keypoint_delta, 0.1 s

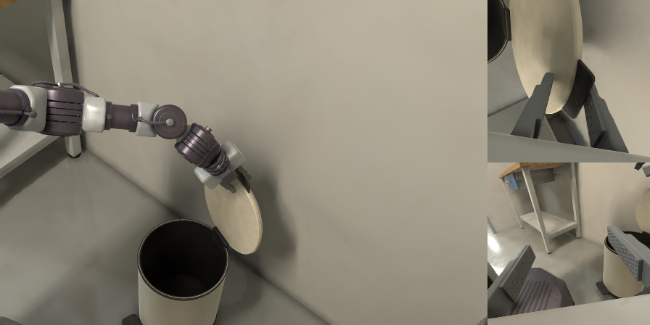R -144 1088 332, -30 7 95, 95 -12 30, 104. L 146 1103 844, 54 81 21, 68 -57 46, 40. Camera 1689, 11 77 63, 99 -14 0

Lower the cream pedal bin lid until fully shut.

R500500500500500500500500500 L480501487502497501511494507
